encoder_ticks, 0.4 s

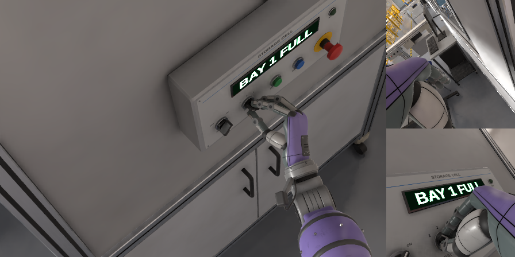R joints 92 107 -92 83 93 40 62, 441 -687 1153, 98 14 -11, 18 -78 60, 6, tips 15 34 125, 21 54 126, 4 56 126, -13 51 122. L joints 155 11 -80 82 90 -100 72, 473 -50 1304, 0 0 -100, -100 0 0, 96, tips 15 12 123, 21 -106 124, 4 -106 125, -13 -107 122. Torso joints 425. Camera -27 -281 2279, 41 -22 -88, -63 -77 -10
3098,3269,1000,2996,3109,2506,2756,6,15,34,125,21,54,126,4,56,126,-13,51,122,3815,2175,1137,2987,3076,905,2863,96,15,12,123,21,-106,124,4,-106,125,-13,-107,122,425

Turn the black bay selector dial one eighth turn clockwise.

3129,3314,1042,3081,3307,2293,2882,0,20,75,103,20,34,115,5,44,119,-13,50,121,3817,2174,1138,2984,3076,904,2862,96,15,12,123,21,-106,124,4,-106,125,-13,-107,122,424
